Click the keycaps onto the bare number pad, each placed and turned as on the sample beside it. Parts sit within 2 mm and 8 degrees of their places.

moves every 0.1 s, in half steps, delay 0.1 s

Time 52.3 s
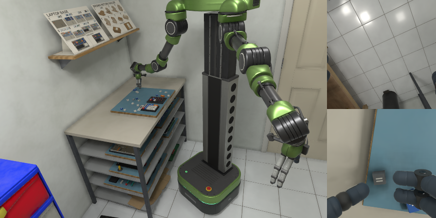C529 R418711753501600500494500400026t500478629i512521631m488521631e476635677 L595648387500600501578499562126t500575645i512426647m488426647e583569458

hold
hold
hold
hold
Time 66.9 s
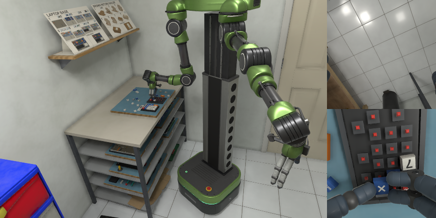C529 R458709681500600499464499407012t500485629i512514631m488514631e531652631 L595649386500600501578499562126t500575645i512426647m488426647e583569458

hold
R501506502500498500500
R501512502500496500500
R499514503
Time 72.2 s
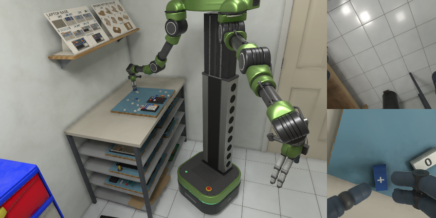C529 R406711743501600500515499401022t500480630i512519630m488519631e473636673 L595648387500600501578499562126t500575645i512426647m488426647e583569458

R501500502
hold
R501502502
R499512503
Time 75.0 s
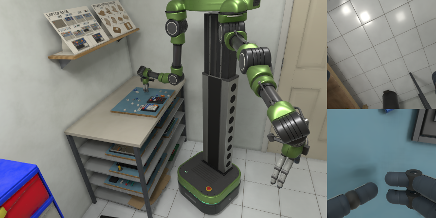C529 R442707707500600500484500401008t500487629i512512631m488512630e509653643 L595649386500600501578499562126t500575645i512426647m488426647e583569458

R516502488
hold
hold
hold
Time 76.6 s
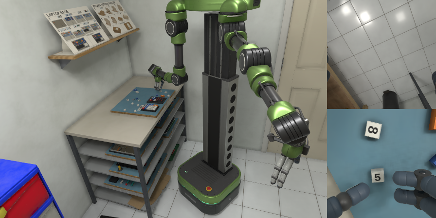C529 R470711720499600500447499415026t500478629i512521631m488521631e515653639 L595649387500600501578499562126t500575645i512426647m488426647e583570458

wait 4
R500502504
hold
hold
hold
R499512503
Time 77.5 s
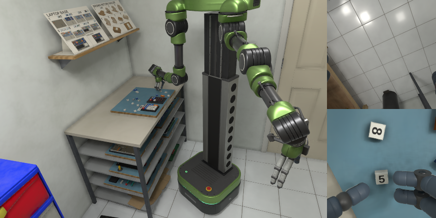C529 R471711721499600500446500416026t500478629i512521631m488521631e515653639 L595649386500600501578499562126t500575645i512426647m488426647e583570458

R497524504499500498500
R497530504
R499530503t500504500i500496500m500496500
R499524503t500505500i500495500m500495500
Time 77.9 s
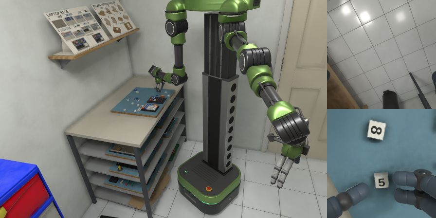C529 R471714721500600500446500416026t500478629i512521631m488521631e514653639 L595649386500600501578499562126t500575645i512426647m488426647e583570458

R499516503i500495500m500495500
Rt500505500i500495500m500495500
Rt500505500i500495500m500495500
R501500502t500502499i500498499m500499499
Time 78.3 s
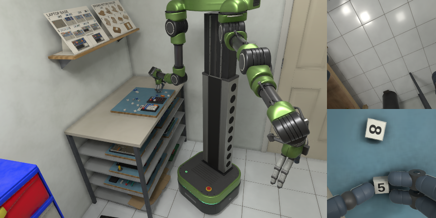C529 R470717721500600500446500416014t500484629i512515631m488515631e514653640 L595649386500600501578499562126t500575645i512426647m488426647e583570458

R501498502t500502499i500498499m500499499
R501492502t500502498
R501484502501500502500t500503499i500497499m500497499
R500466500506504504500
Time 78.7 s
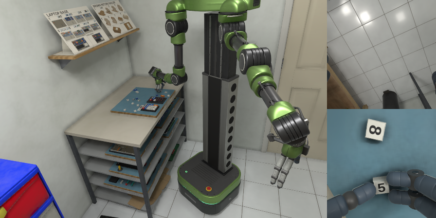C529 R470716721500600500446500416012t500485629i512514631m488515630e514653640 L595649386500600501578499562126t500575645i512426647m488426647e583570458

R500452496513512509500
R499448485517530512500
R499456471519548515500
R498470459515574522500
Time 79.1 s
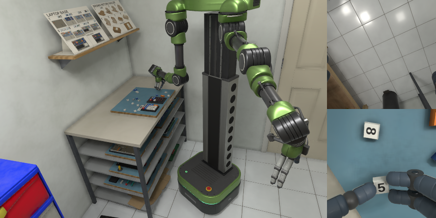C529 R470709720496600507439503421011t500485629i512514631m488514630e516653637 L595648387500600501578499562126t500575645i512426647m488426647e583570458

R497484448512592525500
R496492442509606531500
R496496437504610536500
R498494436503610543500
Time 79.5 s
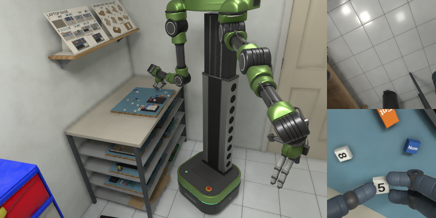C529 R469706711488598518409496459011t500486629i512514631m488514630e520653633 L595649386500600501578499562126t500575645i512426647m488426647e583570458

R498494436501610548500
R498494436497608553500
R498494436489608554500
R496496437483606555500
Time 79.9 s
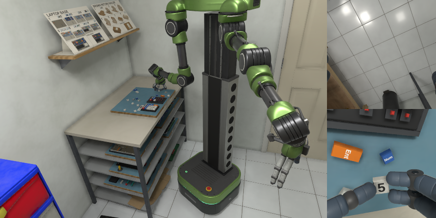C529 R468705701476592530406471516011t500486629i512514631m488514630e525652628 L595649386500600501578499562126t500575645i512426647m488426647e583570458

R497498439473604553500
R495500440465602546500
R495500440456602542500
R492502439449602532500
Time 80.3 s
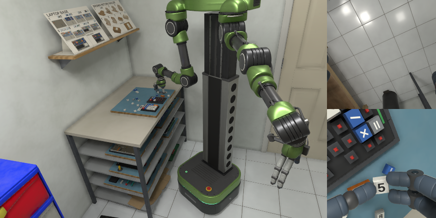C529 R467704691469589534441454567011t500486629i512514631m488514630e531650621 L595649386500600501578499562126t500575645i512426647m488426647e583569458

R492504439445604525500
R492506442440606509500
R492510442437606493500
R490518452438596473500
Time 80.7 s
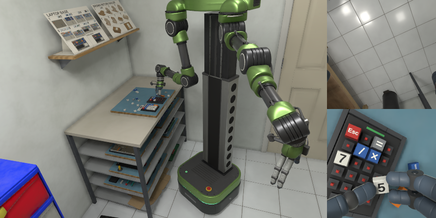C529 R466705680477595521502478598011t500486629i512514631m488514630e531650617 L595649386500600501578499562126t500575645i512426647m488426647e583569458

R490524461445580460500
R492520475461552466500
hold
hold
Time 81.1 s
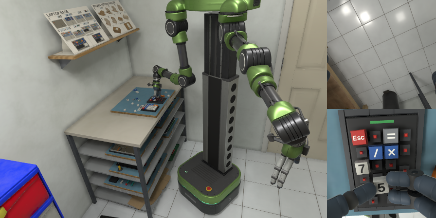C529 R465708674498600503533498594011t500486629i512514631m488514630e527651623 L595648386500600501578499562126t500575645i512426647m488426647e583569458

R503500501496504497500
hold
hold
hold
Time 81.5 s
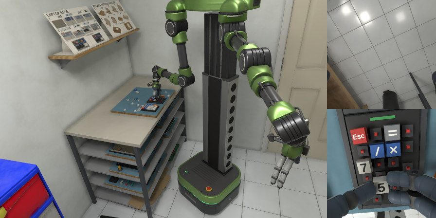C529 R465709674500600500536500593011t500486629i512514631m488514630e526652625 L595649386500600501578499562126t500575645i512426647m488426647e583570458

R499508503500504500500
R501514502500506500500
R502520499500506500500
R503522501
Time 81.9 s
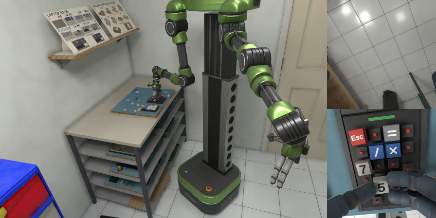C529 R465710674500600500537500593011t500486629i512514631m488514630e526652624 L595648386500600501578499562126t500575645i512426647m488426647e583569458

R501518502
R501512502t500502499i500498499m500498499
Rt500501500i500499500m500499500
Rt500499500i500501500m500501500
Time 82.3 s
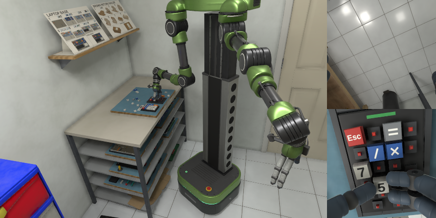C529 R465712673500600500538500592011t500485629i512514631m488514630e527652624 L595649386500600501578499562126t500575645i512426647m488426647e583570458

Rt500498500i500502500m500502500
Rt500496500i500504500m500504500
Rt500495500i500505500m500505500
Rt500495500i500505500m500505500
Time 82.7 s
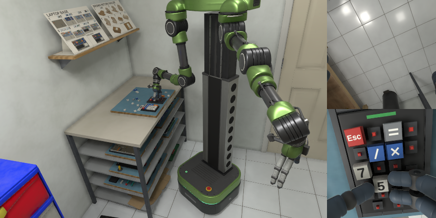C529 R465713673500600500538500592017t500483629i512516631m488517631e527652624 L595649386500600501578499562126t500575645i512426647m488426647e583569458

hold
Rt500498500
hold
R500498504
R500488504505500497500
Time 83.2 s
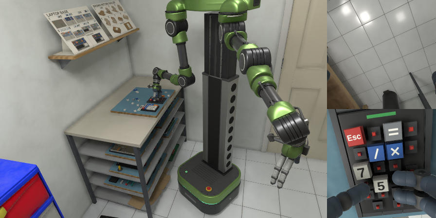C529 R465712673500600500538500592025t500478629i512521631m488521631e527652624 L595649386500600501578499562126t500575645i512426647m488426647e583570458

R500478509511500495500
R505476520519500493500
R510484531522500491500
R510496529
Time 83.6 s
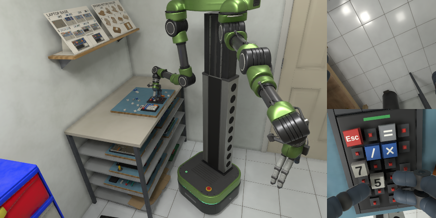C529 R466710675503600507538493592025t500478629i512521631m488521631e528651624 L595649386500600501578499562126t500575645i512426647m488426647e583570458

R507506519511500495500
R503516510
R502526504
R501532502
